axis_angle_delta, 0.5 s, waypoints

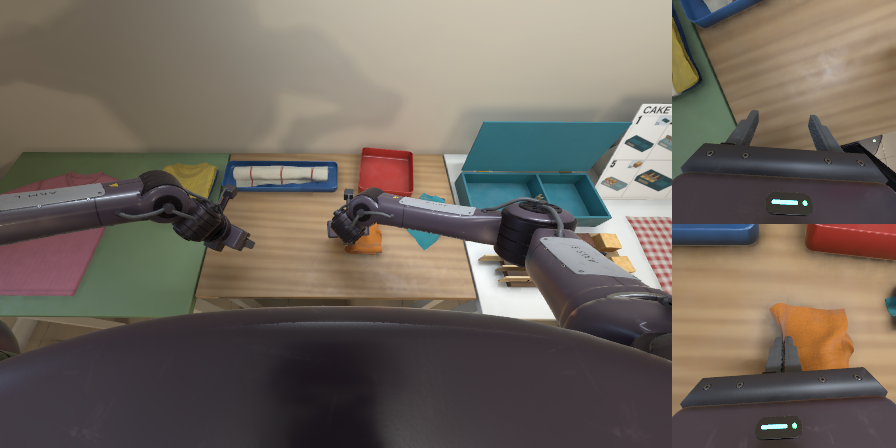R 483 -36 30, 41 -4 -91, 5 -100 7, 3. L 412 265 121, 26 0 -97, -42 -90 -11, 72. Base. Head 0 62. Camera 121 2 755, 47 0 -88, 0 -100 0

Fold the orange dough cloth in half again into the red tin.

right position: 0.0 0.0 1.3; rotation: -0.46 0.33 -0.83 0.1; gripper: 0.0
left position: -0.1 0.0 0.0; rotation: -0.51 -0.86 0.05 0.1
base: 0.0 0.0 0.0
head: 0.0 -0.1
